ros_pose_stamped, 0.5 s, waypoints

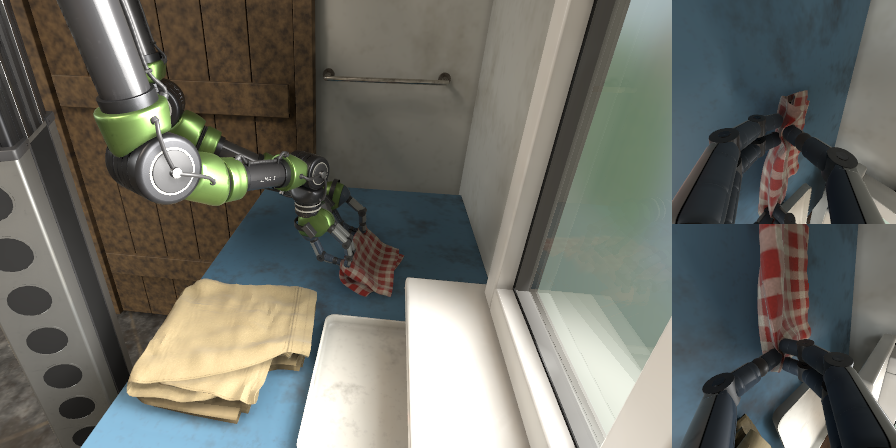R 481 -80 64, 53 -38 -76, 62 -44 65, 0, tips 0 -11 143, 12 4 145, -12 3 145. L 569 42 64, 53 -38 -76, 62 -44 65, 0, tips 0 6 145, 12 -9 146, -12 -9 146. Base. Camera 173 -811 597, 32 82 -48, 94 -35 2
right_pose: {position: {x: 0.4809, y: -0.0801, z: 0.0635}, orientation: {x: 0.834, y: 0.429, z: 0.159, w: 0.308}}
right_gripper: {position: 0.0000}
right_thumb: {thumb_x: 0.0000, thumb_y: -0.0107, thumb_z: 0.1433}
right_index: {index_x: 0.0115, index_y: 0.0036, index_z: 0.1447}
right_middle: {middle_x: -0.0115, middle_y: 0.0030, middle_z: 0.1449}
left_pose: {position: {x: 0.5692, y: 0.0422, z: 0.0641}, orientation: {x: 0.835, y: 0.428, z: 0.159, w: 0.308}}
left_gripper: {position: 0.0000}
left_thumb: {thumb_x: 0.0000, thumb_y: 0.0064, thumb_z: 0.1446}
left_index: {index_x: 0.0115, index_y: -0.0094, index_z: 0.1460}
left_middle: {middle_x: -0.0115, middle_y: -0.0089, middle_z: 0.1462}
base: {forward: 0.0000, left: 0.0000, turn_left: 0.000}

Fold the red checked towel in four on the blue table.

right_pose: {position: {x: 0.4541, y: -0.0621, z: 0.0372}, orientation: {x: 0.827, y: 0.427, z: 0.165, w: 0.326}}
right_thumb: {thumb_x: 0.0000, thumb_y: 0.0013, thumb_z: 0.1374}
right_index: {index_x: 0.0115, index_y: -0.0049, index_z: 0.1411}
right_middle: {middle_x: -0.0115, middle_y: -0.0070, middle_z: 0.1409}
left_pose: {position: {x: 0.5435, y: 0.0612, z: 0.0376}, orientation: {x: 0.828, y: 0.425, z: 0.167, w: 0.326}}
left_thumb: {thumb_x: 0.0000, thumb_y: -0.0088, thumb_z: 0.1368}
left_index: {index_x: 0.0115, index_y: 0.0026, index_z: 0.1413}
left_middle: {middle_x: -0.0115, middle_y: 0.0036, middle_z: 0.1407}
base: {forward: -0.0002, left: 0.0000, turn_left: 0.000}
